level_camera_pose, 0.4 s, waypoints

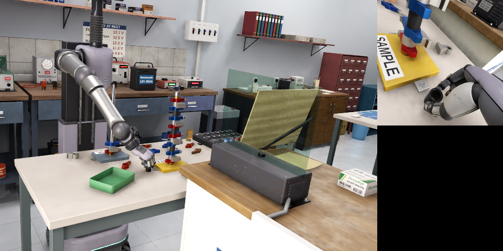R -115 564 1370, 15 93 34, 91 0 -41, 11, tips 13 21 105, 13 53 105, 5 37 61, -8 33 54. Base. Camera 586, 3 26 97, 100 -10 0
R471641592515593534591500459011t500500500i500500500m500500500r500500500 B500500500

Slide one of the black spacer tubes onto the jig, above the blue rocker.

R471640592516593534591500458000t501507499i501493498m500500497r500500497
